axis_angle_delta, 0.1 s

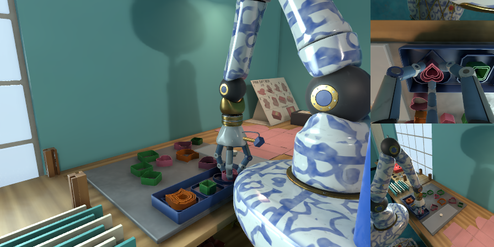R 331 -12 42, 0 0 -100, 43 90 0, 33, tips 0 -24 146, 20 12 146, -23 12 146. Base. Camera -122 499 354, 78 -59 -23, -61 -79 -3

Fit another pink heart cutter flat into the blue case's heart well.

position: 0.0 0.0 -0.1; gripper: 1.8; thumb: 0.0 0.6 -0.2; index: -0.8 -0.5 -0.3; middle: 0.8 -0.6 -0.3
